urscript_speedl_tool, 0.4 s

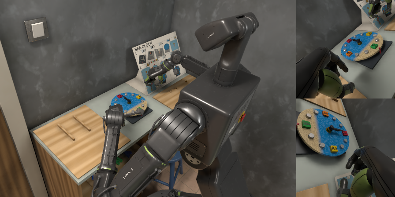R 100 779 1132, -5 100 6, -99 -4 -14, 13, tips 17 28 106, 18 67 108, 6 44 74, -10 40 66, -21 39 59. L -51 765 812, 17 93 31, 31 25 -92, 15, tips 15 -26 124, 15 -68 125, 6 -43 74, -10 -41 66, -22 -39 60. Base. Camera 864, 6 61 79, 100 -9 0

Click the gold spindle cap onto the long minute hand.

speedl(in_tool([-0.104, -0.160, 0.020, -0.01, 0.03, 0.67]), a=5) # right
rq_move(220) # right
set_thumb([0.000, 0.000, 0.000]) # right
set_index([0.000, 0.000, 0.000]) # right
set_middle([0.000, 0.000, 0.000]) # right
set_ring([0.000, 0.000, 0.000]) # right
set_little([0.000, 0.000, 0.000]) # right
speedl(in_tool([0.001, -0.001, 0.000, 0.00, 0.00, 0.00]), a=5) # left
rq_move(217) # left
set_thumb([0.000, 0.000, 0.000]) # left
set_index([0.000, 0.000, 0.000]) # left
set_middle([0.000, 0.000, 0.000]) # left
set_ring([0.000, 0.000, 0.000]) # left
set_little([0.000, 0.000, 0.000]) # left
set_base([0.000, 0.000, 0.000])
